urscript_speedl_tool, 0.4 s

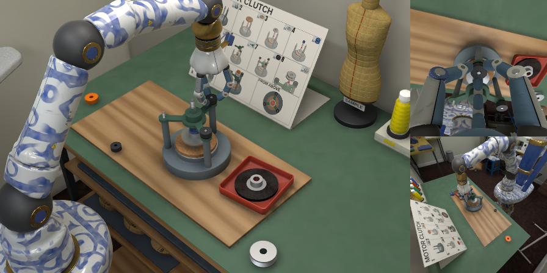R -35 916 1202, 0 100 0, 44 0 -90, 23, tips 0 -19 147, 19 6 146, -18 9 146. Base. Camera 1872, -4 66 75, 100 5 0

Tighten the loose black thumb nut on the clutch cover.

speedl(in_tool([0.001, 0.000, -0.002, 0.00, 0.00, -0.01]), a=5)
rq_move(204)
set_thumb([-0.003, -0.031, 0.011])
set_index([0.045, 0.000, 0.017])
set_middle([-0.026, 0.037, 0.016])
set_base([0.000, 0.000, 0.000])
